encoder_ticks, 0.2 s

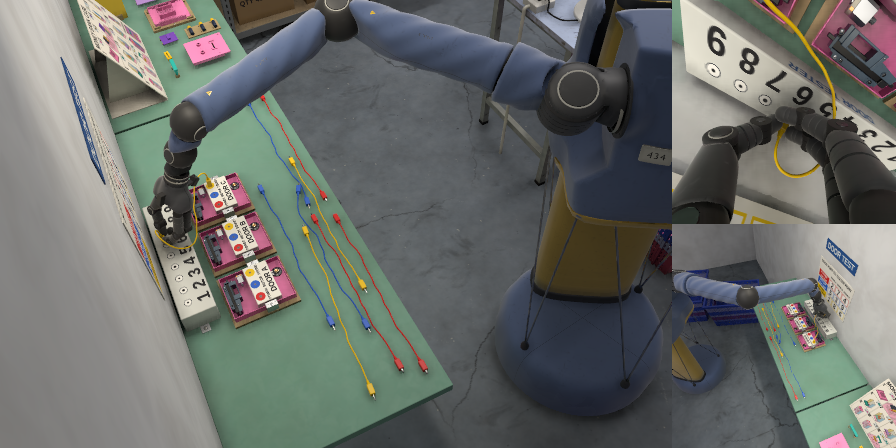R joints 60 113 -80 72 -53 8 -4, 273 -1204 97, 23 -33 -91, 50 85 -18, 0, tips 0 -13 175, 15 -1 169, -15 12 176. Torso joints 607. Base. Camera 1211 -521 1375, -61 -15 -78, -14 99 -8
2731,3338,1141,2873,1441,2137,1998,0,0,-13,175,15,-1,169,-15,12,176,607,0,0,2048

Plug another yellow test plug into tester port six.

2731,3333,1133,2870,1447,2137,1999,0,0,-1,169,15,-4,167,-15,-6,167,607,0,0,2048
